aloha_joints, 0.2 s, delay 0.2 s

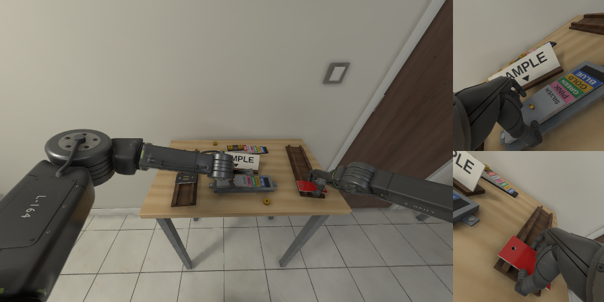R joints 103 79 -123 115 -126 42 -115, 498 -341 18, 2 16 -99, 99 -14 0, 28, tips 13 11 91, 13 68 91, 5 37 56, -8 34 50, -18 33 46. L joints 95 18 -110 102 50 -63 103, 529 -38 36, -1 -18 -98, -100 0 1, 33, tips 12 -8 92, 13 -71 92, 6 -37 62, -8 -34 53, -18 -32 49. Torso joints 676. Base. Camera 139 -4 507, 77 -2 -64, -2 -100 0
[1.654, 0.312, -1.913, 1.782, 0.879, -1.096, 1.802, 0.41, 0.012, -0.008, 0.092, 0.013, -0.071, 0.092, 0.006, -0.037, 0.062, -0.008, -0.034, 0.053, -0.018, -0.032, 0.049, 1.799, 1.371, -2.142, 2.001, -2.200, 0.724, -2.012, 0.35, 0.013, 0.011, 0.091, 0.013, 0.068, 0.091, 0.005, 0.037, 0.056, -0.008, 0.034, 0.050, -0.018, 0.033, 0.046, 0.676, 0.000, 0.000, 0.000]

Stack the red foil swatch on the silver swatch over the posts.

[1.666, 0.320, -1.906, 1.792, 0.892, -1.102, 1.794, 0.41, 0.013, -0.008, 0.092, 0.013, -0.071, 0.092, 0.006, -0.037, 0.062, -0.008, -0.034, 0.055, -0.018, -0.032, 0.049, 1.810, 1.374, -2.136, 2.009, -2.186, 0.739, -2.022, 0.17, 0.013, 0.016, 0.090, 0.014, 0.063, 0.091, 0.005, 0.038, 0.054, -0.009, 0.035, 0.049, -0.017, 0.032, 0.045, 0.676, 0.000, 0.000, 0.000]
